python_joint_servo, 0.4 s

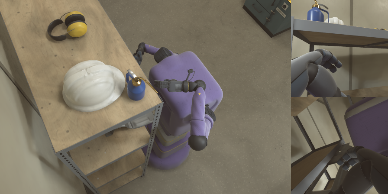R joints -40 9 60 109 -37 95 -17, 173 -443 1133, 91 13 39, -9 99 -12, 66, tips 17 0 105, 26 81 106, 7 81 106. L joints 132 30 -49 135 74 -95 127, 234 24 1573, 43 -74 -52, -85 -14 -51, 70, tips 17 3 106, 26 -83 107, 7 -83 107. Torso joints 491. Camera 702 576 2762, -26 -38 -89, -88 48 5
right.servo_j([-0.697, 0.160, 1.052, 1.903, -0.637, 1.653, -0.300])
right.gripper.move(0.066)
right.move_thumb(0.017, 0.000, 0.105)
right.move_index(0.026, 0.081, 0.106)
right.move_middle(0.007, 0.081, 0.106)
left.servo_j([2.312, 0.519, -0.862, 2.359, 1.296, -1.655, 2.218])
left.gripper.move(0.070)
left.move_thumb(0.017, 0.003, 0.106)
left.move_index(0.026, -0.083, 0.107)
left.move_middle(0.007, -0.083, 0.107)
torso.move(0.491)

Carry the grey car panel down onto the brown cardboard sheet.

right.servo_j([-0.529, 0.247, 0.911, 1.809, -0.559, 1.674, -0.539])
right.move_thumb(0.017, -0.001, 0.105)
right.move_index(0.026, 0.080, 0.106)
right.move_middle(0.007, 0.081, 0.107)
left.servo_j([2.255, 0.451, -1.110, 2.348, 0.933, -1.566, 2.043])
